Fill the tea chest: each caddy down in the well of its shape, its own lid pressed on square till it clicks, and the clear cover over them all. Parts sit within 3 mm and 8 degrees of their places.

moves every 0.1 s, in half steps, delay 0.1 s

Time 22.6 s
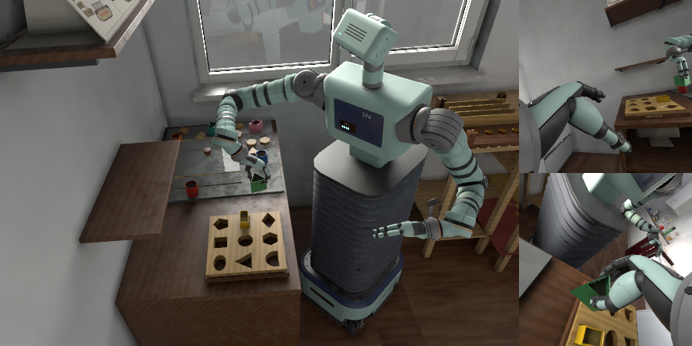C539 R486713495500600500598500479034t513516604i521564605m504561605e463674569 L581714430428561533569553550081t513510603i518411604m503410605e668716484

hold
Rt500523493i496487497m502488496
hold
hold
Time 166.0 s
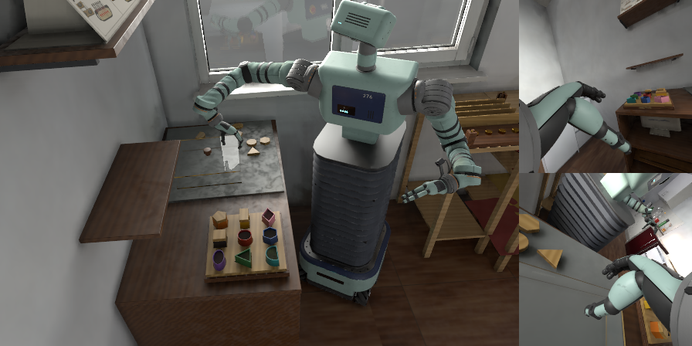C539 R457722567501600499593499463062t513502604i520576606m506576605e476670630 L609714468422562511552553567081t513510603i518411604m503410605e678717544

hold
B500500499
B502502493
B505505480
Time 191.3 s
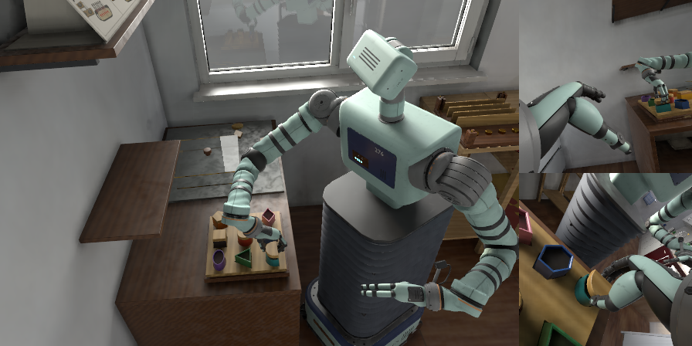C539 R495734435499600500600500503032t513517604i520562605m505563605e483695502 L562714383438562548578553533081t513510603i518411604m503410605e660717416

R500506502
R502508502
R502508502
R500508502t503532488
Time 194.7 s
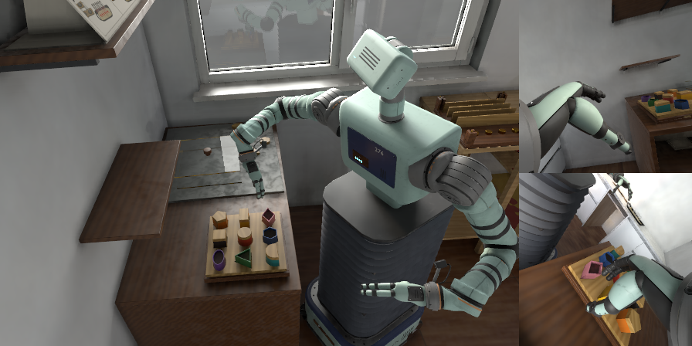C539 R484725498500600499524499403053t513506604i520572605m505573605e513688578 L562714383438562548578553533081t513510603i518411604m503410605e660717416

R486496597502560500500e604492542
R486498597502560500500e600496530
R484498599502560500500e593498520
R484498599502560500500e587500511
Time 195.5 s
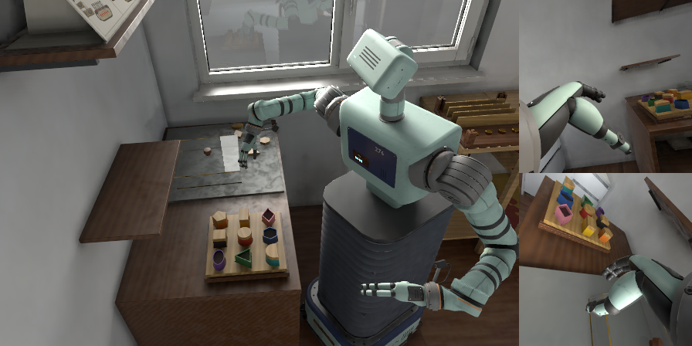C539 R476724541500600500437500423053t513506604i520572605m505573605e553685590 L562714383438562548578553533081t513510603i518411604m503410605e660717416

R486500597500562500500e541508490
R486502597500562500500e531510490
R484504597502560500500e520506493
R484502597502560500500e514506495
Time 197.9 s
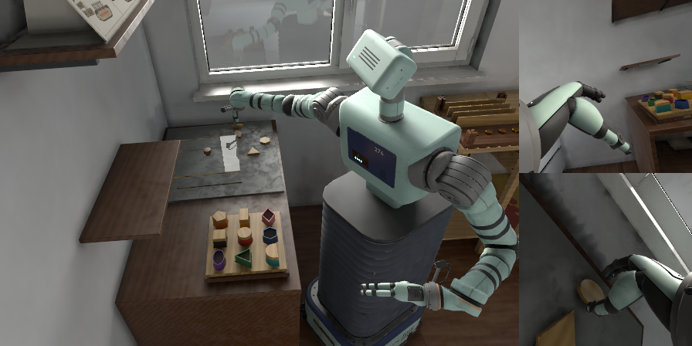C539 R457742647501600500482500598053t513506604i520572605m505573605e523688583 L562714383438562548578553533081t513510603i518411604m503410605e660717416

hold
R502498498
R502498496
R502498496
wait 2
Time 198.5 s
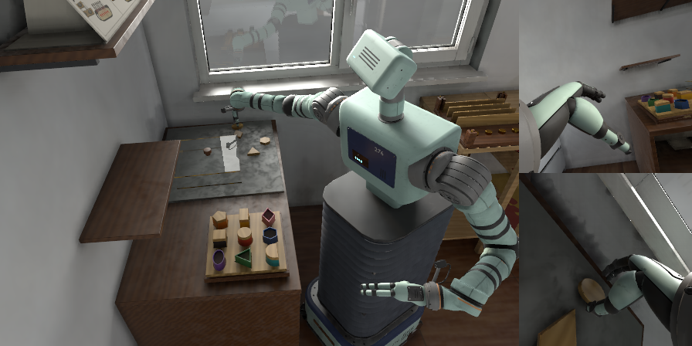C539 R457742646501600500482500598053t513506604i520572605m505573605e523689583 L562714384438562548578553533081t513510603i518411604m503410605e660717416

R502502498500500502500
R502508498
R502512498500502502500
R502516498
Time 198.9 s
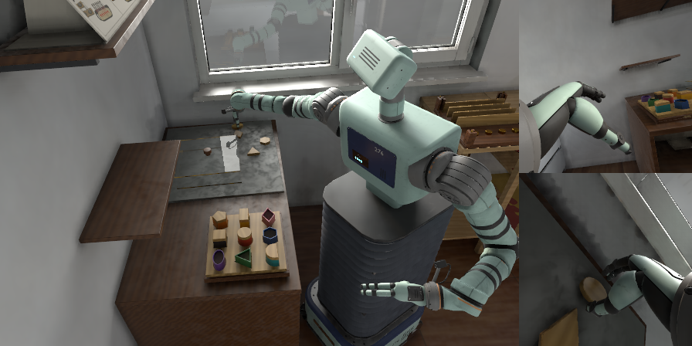C539 R457744646500600500482500598053t513506604i520572605m505573605e523689583 L562714384438562548578553533081t513510603i518411604m503410605e660717416

R502514500
R502510500t500503500i500496500m500497500
R500506498t500509500i500491500m500492500
R502502498t500512500i500487500m500488500
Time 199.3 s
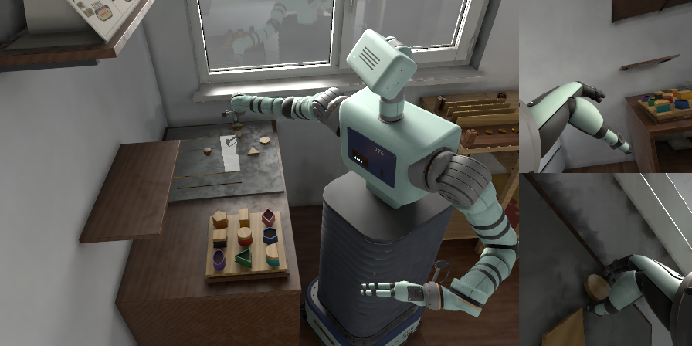C539 R457747646500600500483500598050t513508604i520570605m505571606e522690582 L562714384438562548578553533081t513510603i518411604m503410605e660717416

Rt499512500i500488500m500488500
Rt499507500i500496500m500495500
Rt501512498i499496499m500496498
Rt503527492i499489497m500489495
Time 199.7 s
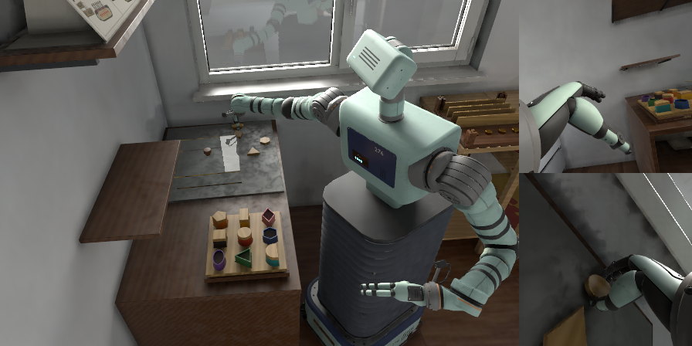C539 R457748646500600500483500598034t512515605i520561605m505562606e522691581 L562714383438562548578553533081t513510603i518411604m503410605e660717416

Rt504536485i498483495m499483493
Rt504534486
Rt504536485i498479494m499480493
hold
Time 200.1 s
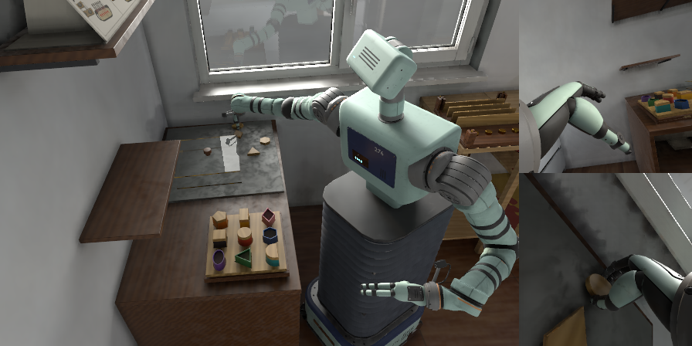C539 R457748646500600500483500598031t513518604i520562605m504562605e522691581 L562714384438562548578553533081t513510603i518411604m503410605e660717416

R502494500
hold
hold
Rt503534486i498481494m500482493
R500486496t503533487i498482495m501483494
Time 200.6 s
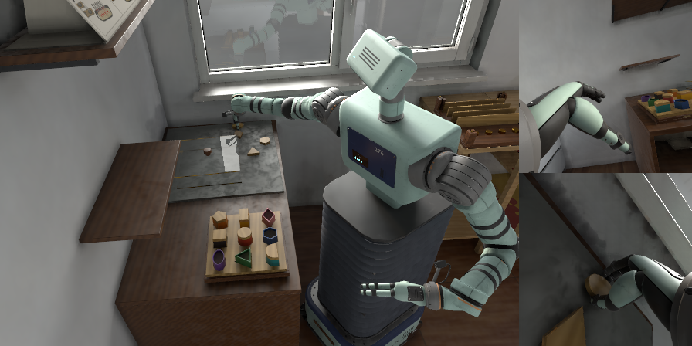C539 R457748646500600500483500598031t513518605i520561605m504561605e522690581 L562714384438562548578553533081t513510603i518411604m503410605e660717416

R501468490500498500500t503532488
R502456470500494500500i497483495m500484494
R501448444500490500500t503531488
R501444420500484500500
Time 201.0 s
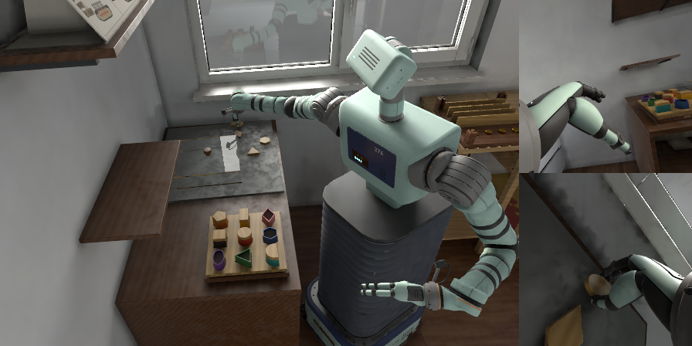C539 R457742643500600500481500598031t513518605i520561605m506561605e526691583 L562714384438562548578553533081t513510603i518411604m503410605e660717416

R498444400498480498500
R497446388498480498500t503532488
R497448384498478500500
R497458382498476500500t504533487i499482495m499483494e518512495
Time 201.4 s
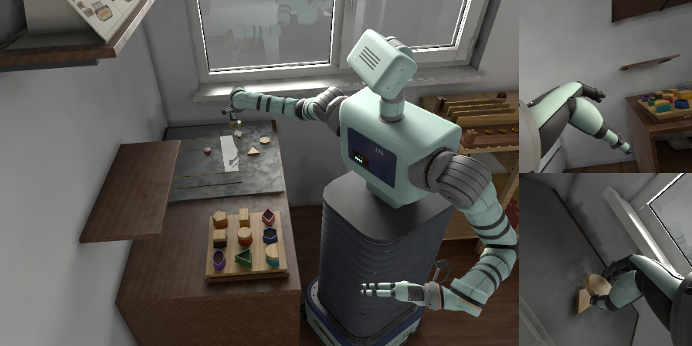C539 R456730622500600501468499595031t513517604i519561605m505561605e537695584 L562714384438562548578553533081t513510603i518411604m503410605e660717416

R498472378498476498500e508512493
R496484374498476498500e499518488
R496490374496476498500e491520485
R496494374496476498500
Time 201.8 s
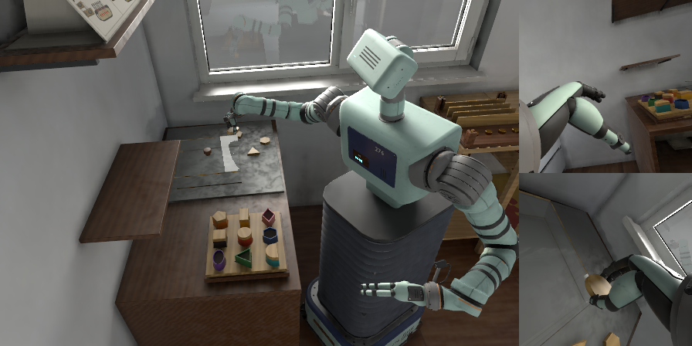C539 R456724596500600502451498587031t514517604i520561605m505561605e540698582 L562714384438562548578553533081t513510603i518411604m503410605e660717416

R496494372498476500500t503532488i498483495m500484494
R496494372498476500500
R496494374498476498500
R496494374498476498500
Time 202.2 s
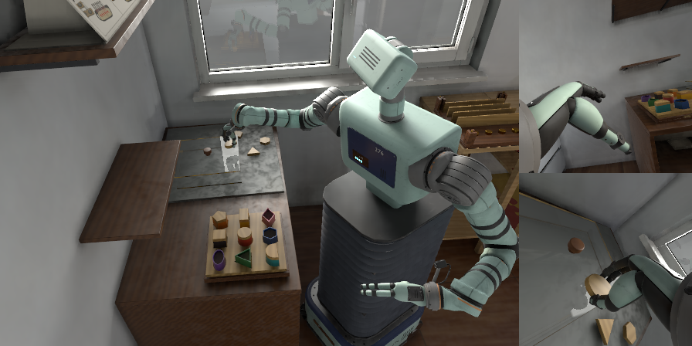C539 R455723568500600501436499577031t514517604i520561605m505561605e536703578 L562714383438562548578553533081t513510603i518411604m503410605e660717416

R496494372498476500500
R496496372498476500500e446518461
R498496374498476498500
R498496374496474498500
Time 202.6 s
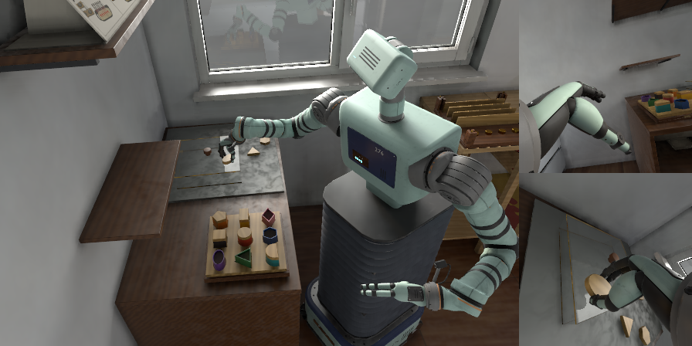C539 R454723540500600501423499564031t514517604i520561605m505561605e525708570 L562714383438562548578553533081t513510603i518411604m503410605e660717416

R496496374496474500500
R496498374498476500500
R498498372498476500500
R498498372498476500500
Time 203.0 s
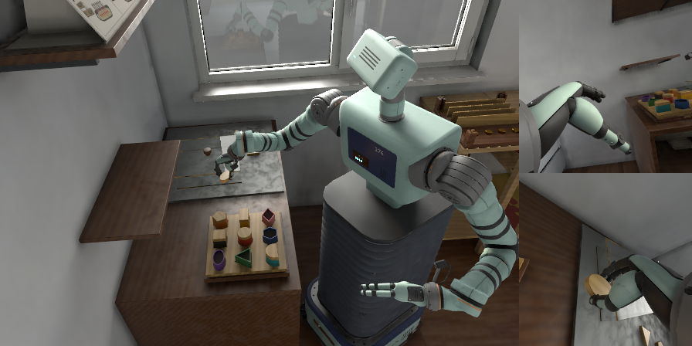C539 R454723512500600501413500549031t514517604i520561605m505561605e513713554 L562714383438562548578553533081t513510603i518411604m503410605e660717416

R498498374498476500500
R498498374498474500500e453496425
R498500376498474500500e450484433
R498502376498476500500e452478431
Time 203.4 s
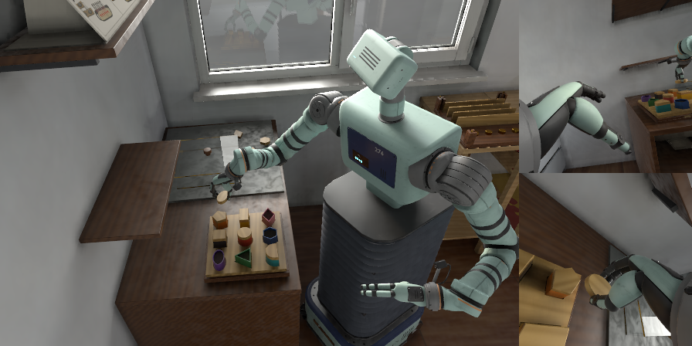C539 R453723484500600501405500532031t514517604i520561605m505561605e503715535 L562714383438562548578553533081t513510603i518411604m503410605e660717416

R498500376498476500500e454472431
R500502376498476500500e456468431
R500504378498476500500
R497506388496478502500
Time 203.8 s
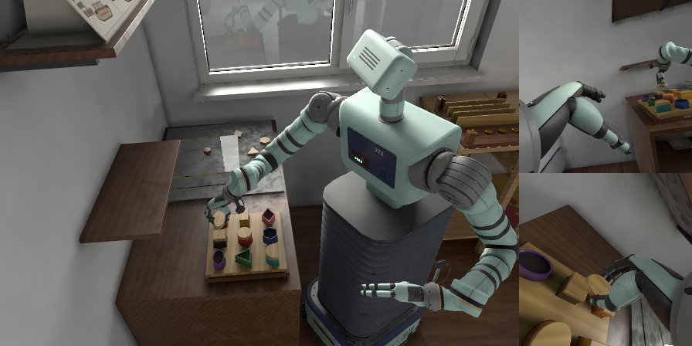C539 R453725456501600502401500514031t514517604i520561605m505561605e493710519 L562714383438562548578553533081t513510603i518411604m503410605e660717416

R498508404496480502500
R498516430498484500500
R498524464498492500500
R501520486
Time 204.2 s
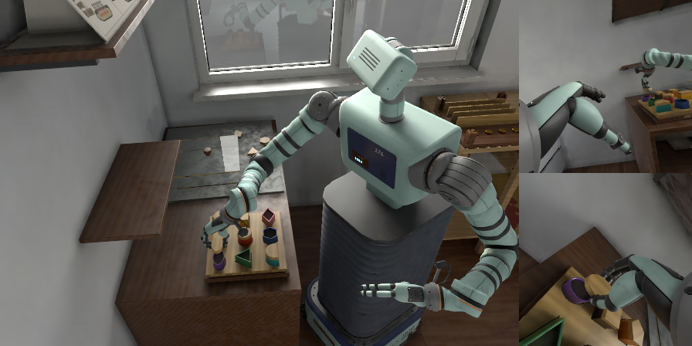C539 R452728435500600502400500500031t514517604i520561605m505561605e489704505 L562714383438562548578553533081t513510603i518411604m503410605e660717416

R500508498
hold
R500498502498498500500
hold
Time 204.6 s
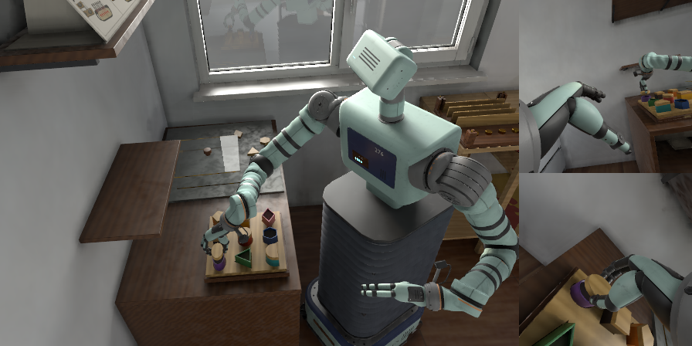C539 R452731433500600501400500499031t514517604i520561605m505561605e489704505 L562714383438562548578553533081t513510603i518411604m503410605e660717416

hold
R502498502
R502502502
R502506502
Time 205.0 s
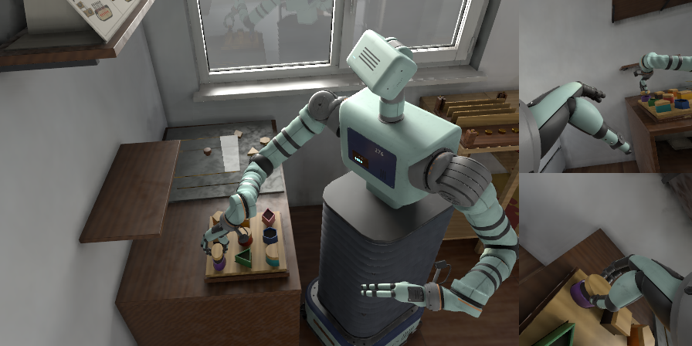C539 R452731433500600500400500498031t514517604i520561605m505561605e489704505 L562714383438562548578553533081t513510603i518411604m503410605e660717416

R502508502498502500500
R500508502
R500508502
R502508502
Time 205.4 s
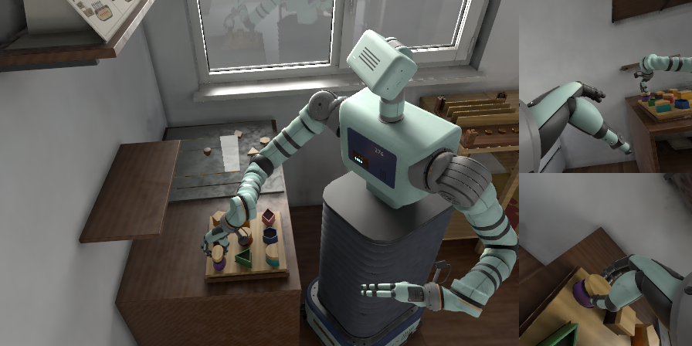C539 R452733433500600500400500499031t514517604i520561605m505561605e489704506 L562714383438562548578553533081t513510603i518411604m503410605e660717416

R502506502
R502506502
R502508502
R500508500
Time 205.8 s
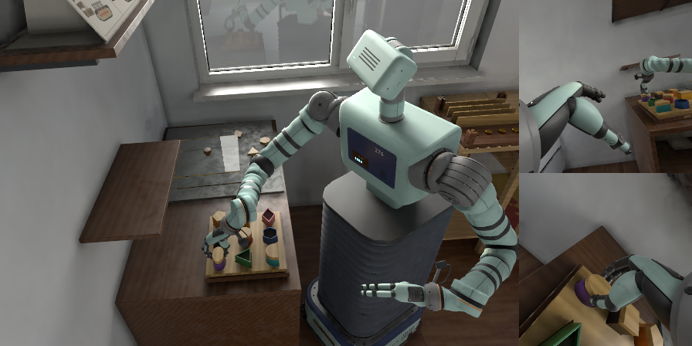C539 R452736433500600500400500499031t514517604i520561605m505561605e490705506 L562714383438562548578553533081t513510603i518411604m503410605e660717416

R500508500
R502510502e496496504
R502514502
R500516500t502533487i498482495
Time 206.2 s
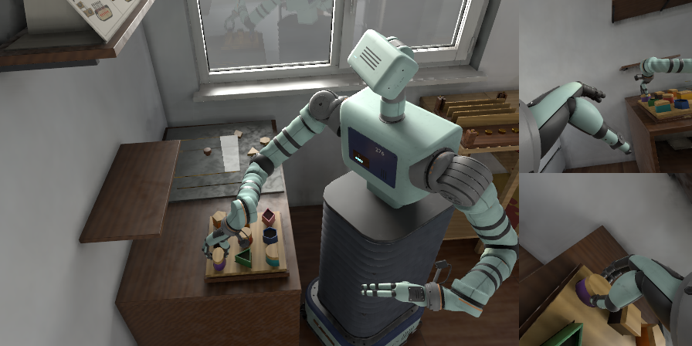C539 R452737433500600500400500499031t514517604i520561605m505561605e489704506 L563714383438561548578553533081t513510603i518411604m503410605e660717416

R502514502
Rt503534487m499483494
Rt503535486
hold
R502510502t501519495i499491498m500491497
R502504502t501500500i500499500m501500500
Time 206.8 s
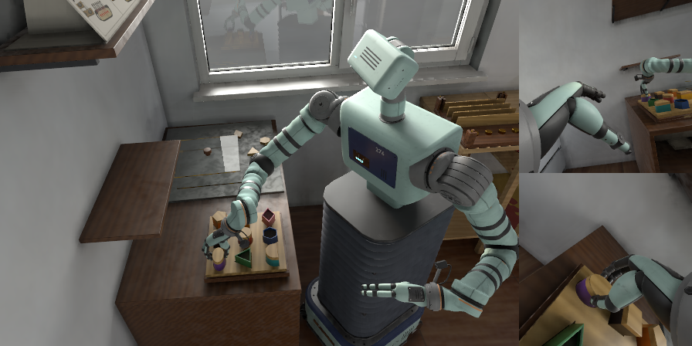C539 R452737433500600499400500499031t513517604i520560605m504561605e489704506 L563714383438561548578553533081t513510603i518411604m503410605e660717416

R502500502t500499500i500501500m501501500
R502498502t500499500i500501500m500501500
Rt500499500i500502500m500502500
R502494502t500498500i500503500m500502500
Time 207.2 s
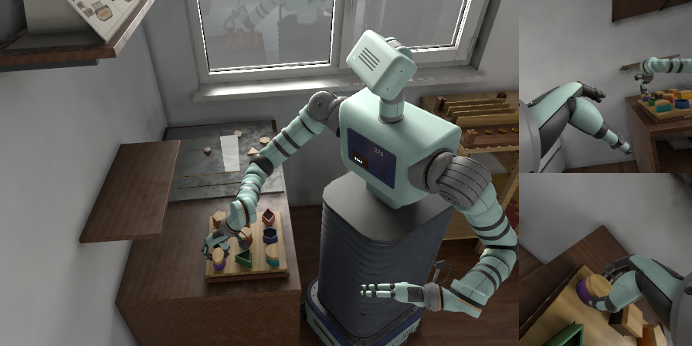C539 R452737433500600500400500499035t513514604i520562605m505563605e489705506 L562714383438562548578553533081t513510603i518411604m503410605e660717416

R502484502t500491499i500509500m500509500
R502470502t500492500
R502458502t500495500i500505500m500505500
R502446500t500499500
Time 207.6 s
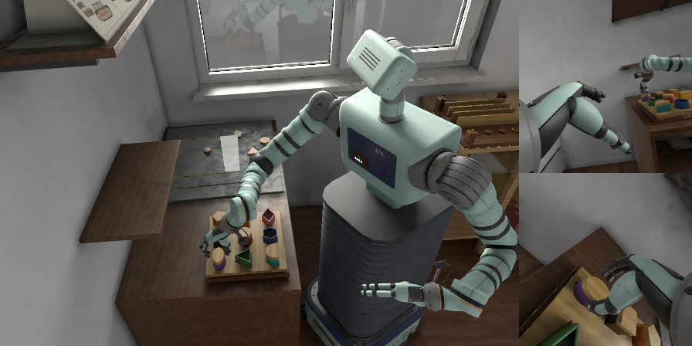C539 R452733433500600500400500499050t513507604i520570605m505571605e489704506 L562714383438562548578553533081t513510603i518411604m503410605e660717416

R500446500t500496500i500505500m500504500
R500456500t500495500i500506500m500506500
R500472500
R502488502
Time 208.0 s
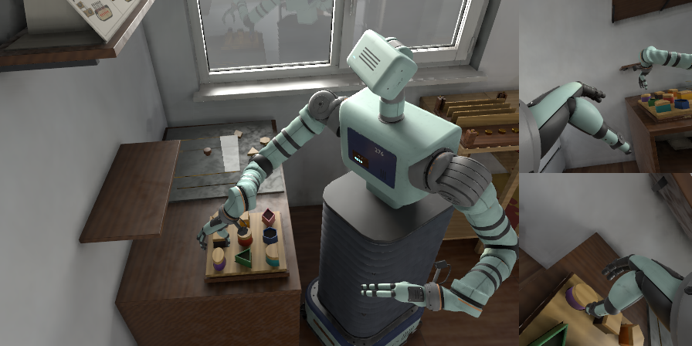C539 R452723432500600499400500499059t513504604i520575605m505575605e489703503 L562714383438562548578553533081t513510603i518411604m503410605e660717416

R502496502
hold
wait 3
R500498504e494494504
hold
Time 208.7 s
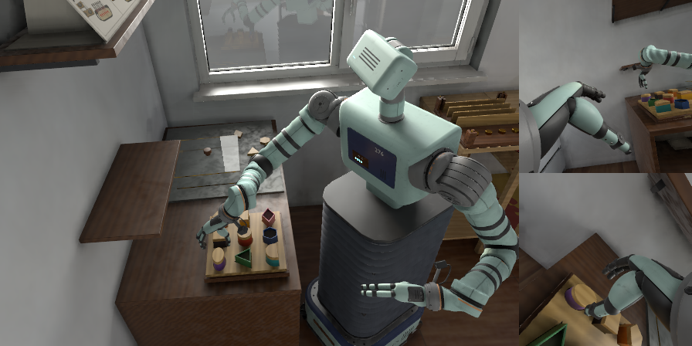C539 R452722432500600500400500499062t513502604i520577605m505577605e489703503 L562714383438562548578553533081t513510603i518411604m503410605e660717416

hold
hold
R502498502 B500500497
B500500487
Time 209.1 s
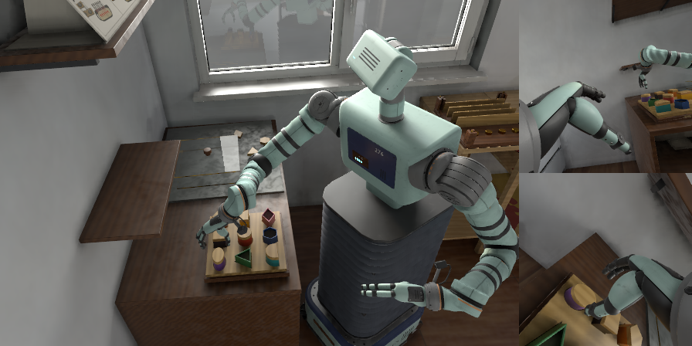C539 R452722433500600500400500499062t513502604i520577605m505577605e488702503 L562714383438562548578553533081t513510603i518411604m503410605e660717416

B500500472
B501499459
B501499448
B500499438
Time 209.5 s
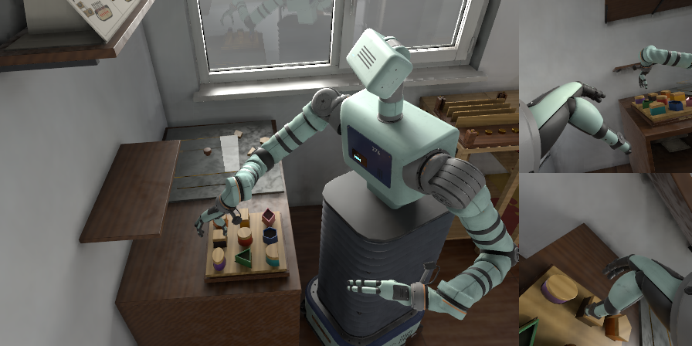C539 R448722447500600500400500509062t513502604i520577605m505577605e490702512 L553714387443561554581553525081t513510603i518411604m503410605e655717411

B500499432
B501499430
B501499430
B500499433
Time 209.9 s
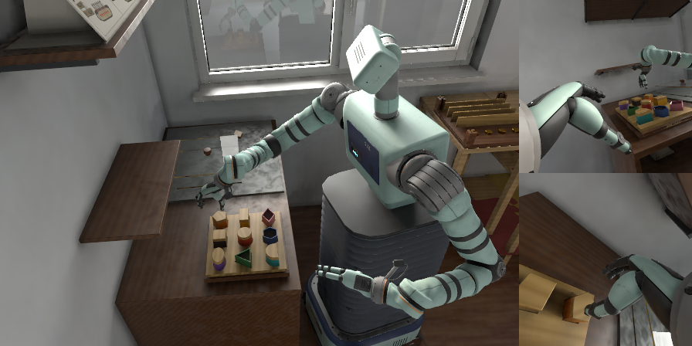C539 R445722479500600499404500529062t513502604i520577605m505577605e499702532 L535714398455562565584553508081t513510603i518411604m503410605e640717400

B500499440
B501499449
B501500461
B500500475
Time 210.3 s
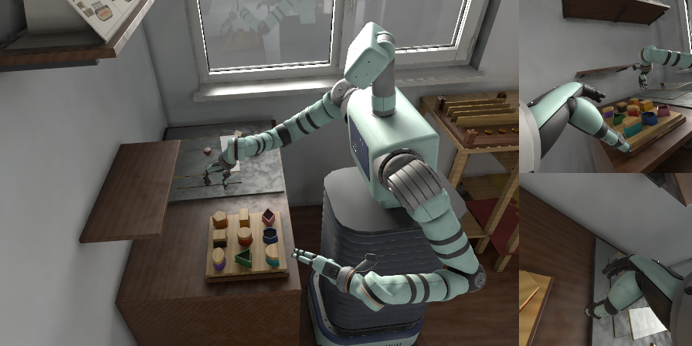C539 R447722505500600499411500545062t513502604i520577605m505577605e510702549 L521714410467562572585553493081t513510603i518411604m503410605e624717394

B500500489
hold
hold
hold
